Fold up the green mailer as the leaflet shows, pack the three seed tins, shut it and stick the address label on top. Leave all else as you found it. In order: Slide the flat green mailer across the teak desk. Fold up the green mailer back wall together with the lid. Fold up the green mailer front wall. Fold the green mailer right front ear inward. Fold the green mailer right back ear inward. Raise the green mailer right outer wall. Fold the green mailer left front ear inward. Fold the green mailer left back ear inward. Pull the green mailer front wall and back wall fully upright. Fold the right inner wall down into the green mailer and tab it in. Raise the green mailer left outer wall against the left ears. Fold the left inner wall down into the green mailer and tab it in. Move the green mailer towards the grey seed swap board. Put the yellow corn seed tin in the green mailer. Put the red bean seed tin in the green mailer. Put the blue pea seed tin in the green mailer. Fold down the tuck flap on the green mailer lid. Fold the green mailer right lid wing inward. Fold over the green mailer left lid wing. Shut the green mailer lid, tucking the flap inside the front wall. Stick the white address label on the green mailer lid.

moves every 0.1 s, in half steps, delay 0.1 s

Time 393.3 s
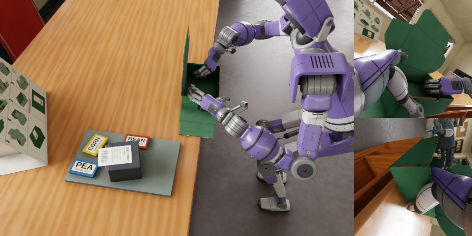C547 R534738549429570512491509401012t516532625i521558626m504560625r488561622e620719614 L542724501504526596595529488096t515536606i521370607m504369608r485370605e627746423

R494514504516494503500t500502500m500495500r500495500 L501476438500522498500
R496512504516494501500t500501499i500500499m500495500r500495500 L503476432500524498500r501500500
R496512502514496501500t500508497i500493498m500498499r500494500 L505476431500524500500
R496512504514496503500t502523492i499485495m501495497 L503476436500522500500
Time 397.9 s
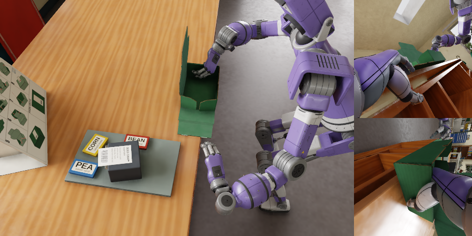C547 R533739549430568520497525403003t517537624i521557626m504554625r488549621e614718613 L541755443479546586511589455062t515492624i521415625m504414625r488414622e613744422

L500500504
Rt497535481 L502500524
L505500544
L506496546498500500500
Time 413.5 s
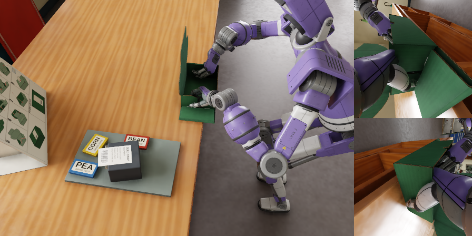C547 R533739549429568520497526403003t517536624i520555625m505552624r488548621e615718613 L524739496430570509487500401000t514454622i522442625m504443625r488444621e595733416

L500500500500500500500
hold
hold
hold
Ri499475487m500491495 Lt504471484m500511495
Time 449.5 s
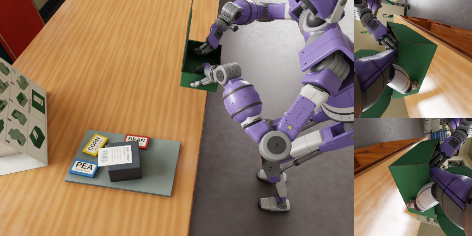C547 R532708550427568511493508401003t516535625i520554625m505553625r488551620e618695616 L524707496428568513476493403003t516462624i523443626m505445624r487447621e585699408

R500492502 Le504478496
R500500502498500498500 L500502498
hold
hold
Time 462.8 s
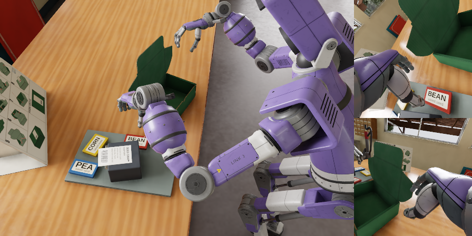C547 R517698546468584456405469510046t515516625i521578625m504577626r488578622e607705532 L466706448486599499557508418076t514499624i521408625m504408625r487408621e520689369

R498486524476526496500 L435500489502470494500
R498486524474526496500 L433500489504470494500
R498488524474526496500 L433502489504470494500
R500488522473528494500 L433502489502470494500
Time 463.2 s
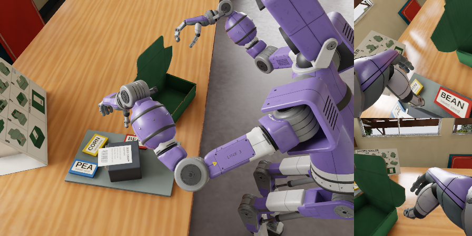C547 R516695552460574447410478537046t515516625i521578625m504577626r488578622e607705532 L451706446493600499576505435076t514499624i521408625m504408625r487408621e516686378

R500488522473528494500 L433504489502470496500
R498486522476526496500 L435510489502470496500
R498486522476526496500 L437520489502470494500
R498488522476526496500 L453546494502478496500
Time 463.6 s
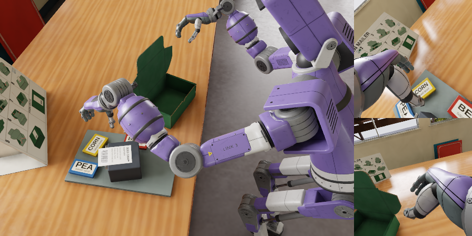C547 R516692556452566442418489556046t515516625i521578625m504577626r488578622e607705532 L438707444498600499588502452076t514499624i521408625m504408625r487408621e513683385

R500490520476524498500 L474564496500488500500
R499492512486516499500 L488546497500494502500
R500496504496506498500 L496516500
hold
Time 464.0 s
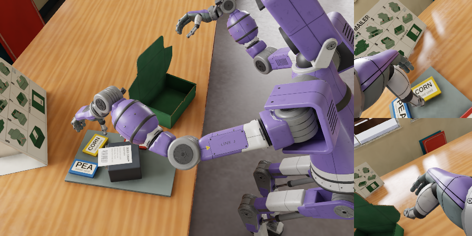C547 R515689560443558441429501570046t515516625i521578625m504577626r488578622e606705531 L431717443500600500593500462076t514499624i521408625m504408625r487408621e513684391

L502500500
hold
hold
L498542500
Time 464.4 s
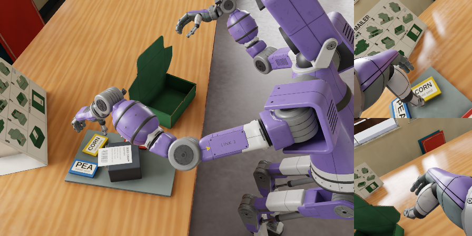C547 R515689560443558441429501570046t515516625i521578625m504577626r488578622e606705531 L431718443500600500593500462076t514499624i521408625m504408625r487408621e513684391

L498582500
L500586500
L500562500
R500500500 L500544500
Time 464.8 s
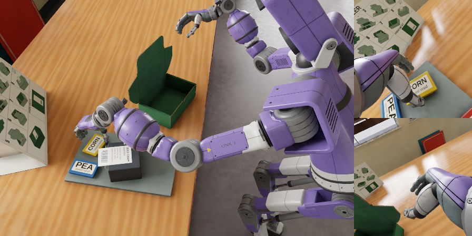C547 R515689560443558441429501570046t515516625i521578625m504577626r488578622e606705531 L431730443500600500593500462076t514499624i521408625m504408625r487408621e515689392

L500528500
L500516500
hold
L500500500
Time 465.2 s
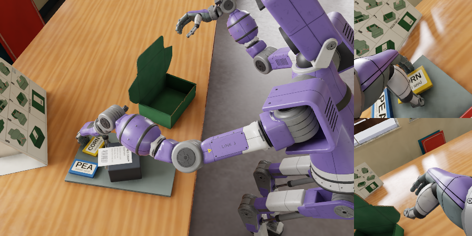C547 R515689560443558441429501570046t515516625i521578625m504577626r488578622e606705531 L431738443500600500593500462076t514499624i521408625m504408625r487408621e516691393

hold
Lt501497500i500503500m500503500r500503500
Lt501491500i500508500m500509500r500509500
Lt500487500i500512500m500512500r500512500
Lt500488500i500512500m500512500r500511500
Lt500496500i500502500m500501500r500504500
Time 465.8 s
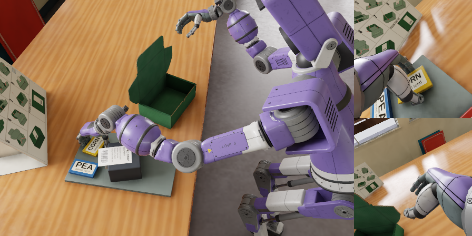C547 R515689560443558441429501570046t515516625i521578625m504577626r488578622e606705531 L431738443500600500593500462060t515491624i521416625m504416625r487416621e516691393

Lt500487499i500503500m500500499
Lt501478497i500507499m500502499r501502500
Lt501478497i500510499m500504499
Lt500478496i500514498m500508499
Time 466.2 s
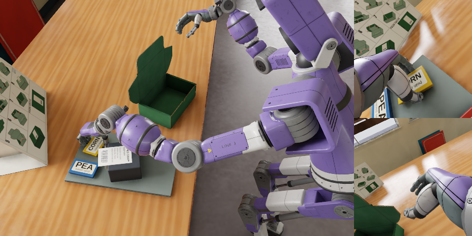C547 R515689560443558441429501570046t515516625i521578625m504577626r488578622e606705531 L431738443500600500593500462055t516488624i521417625m504417625r487418622e516691393

Lt500478497m500509499
Lm500508499
Li500513499
hold
L500496500
L500482500
L500462500
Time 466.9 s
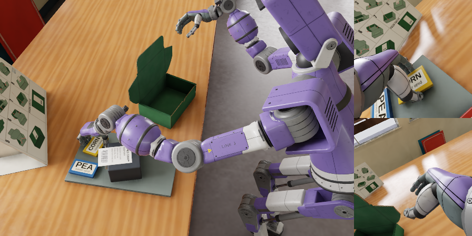C547 R515689560443558441429501570046t515516625i521578625m504577626r488578622e606705531 L431737443500600500593500462054t516488624i521418625m504418625r488418622e516691393

L500432500e487474487
L502406500
L514400501500502500500
L530406504
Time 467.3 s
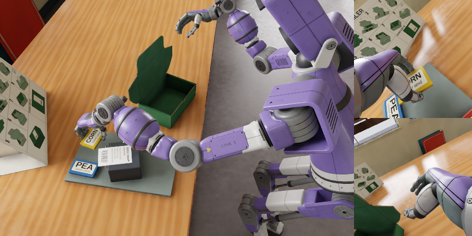C547 R515689560443558441429501570046t515516625i521578625m504577626r488578622e606705531 L431723443499600500593501462054t516488624i521418625m504418625r488418622e514686390

L557428508500502502500
L585454511502504504500
L599478512502504502500
L603492514502504502500
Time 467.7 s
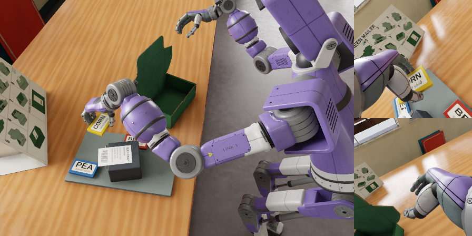C547 R515689560443558441429501570046t515516625i521578625m504577626r488578622e606705531 L446707444496600502592504460054t516488624i521418625m504418625r488418622e516688380

L608500516502504504500
L608502516502504504500e521520466
L604504522500504502500t499477496
L601506532500506502500
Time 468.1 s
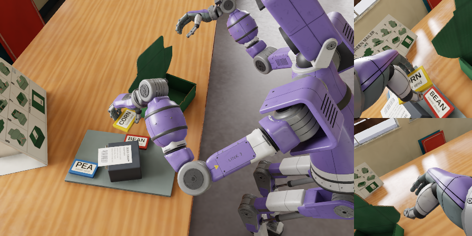C547 R515689560443558441429501570046t515516625i521578625m504577626r488578622e606705531 L466706447493600503591508458054t516488624i521418625m504418625r488418622e520692374

L596508547502506502500
L587510559
L578512574502504500500
L569512583500504502500
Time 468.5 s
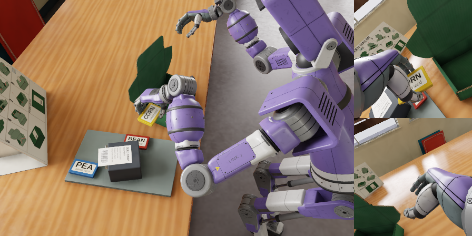C547 R515689560443558441429501570046t515516625i521578625m504577626r488578622e606705531 L487707456491599505589510456054t515488624i521418625m504418625r488418622e523698377

L563512585500502502500
L559510588502502502500e504512582
L557512588502504502500e506508582
L551514588e513508583
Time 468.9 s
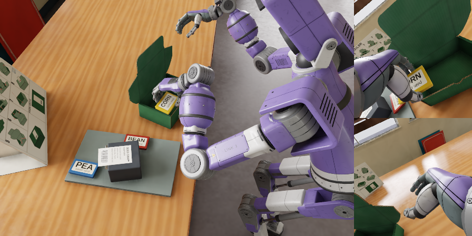C547 R515689560443558441429501570046t515516625i521578625m504577626r488578622e606705531 L503710477489599506588512454054t515488624i521418625m504418625r488418622e524703399

L531522592500504498500e514504581
L503528588498504496500e514496571
L471548566495502490500e510494547
L453560540493500487500e504494526
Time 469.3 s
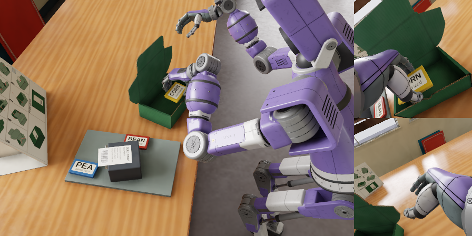C547 R515689560443558441429501570046t515516625i521578625m504577626r488578622e606705531 L508715495490599505587511452054t515488624i521418625m504418625r488418622e527703412

L463544517495500490500
L486514503
L496500498502500500500
L498500498
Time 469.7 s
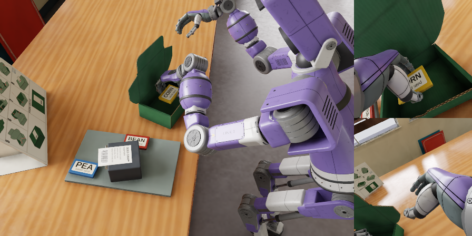C547 R515689560443558441429501570046t515516625i521578625m504577626r488578622e606705531 L502723500497600501587503451054t515488624i521418625m504418625r488418622e527702416

L500506500
L500530500500500498500
L500554500
L498564500498500496500
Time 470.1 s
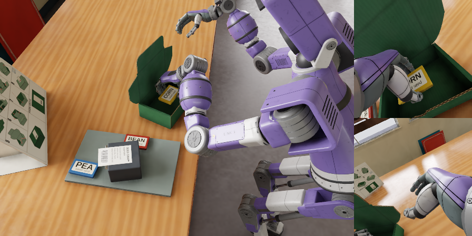C547 R515689560443558441429501570046t515516625i521578625m504577626r488578622e606705531 L502728500498600501587502451054t515488624i521418625m504418625r488418622e529704415

L498562500498500496500
L500544500
L502524500
L500510500
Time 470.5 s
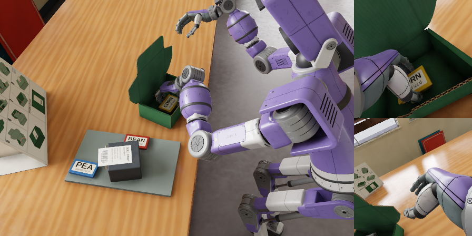C547 R515689560443558441429501570046t515516625i521578625m504577626r488578622e606705531 L501738500500600500587500451054t515488624i521418625m504418625r488418622e531707414

hold
hold
L500500500
Lt501483498i499509499m501505500r500503499
Lt500494500i500503500m500502500r500501500
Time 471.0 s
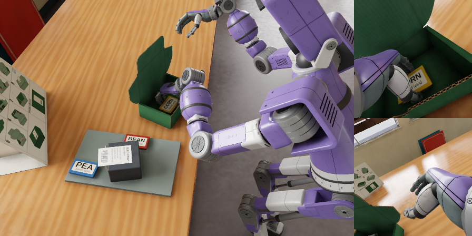C547 R515689560443558441429501570046t515516625i521578625m504577626r488578622e606705531 L501740500500600500587500451055t515488624i521418625m504418625r488418622e532707414

Lt500501500i500499500m500499500r500499500
Lt500501500i500499500r500498500
Lt500501500i500498500m500498500r500498500
Lt500502500i500498500m500498500r500497500
Lt500506500i500495500m500494500r500495500
Lt500510500i500490500m500489500r500490500
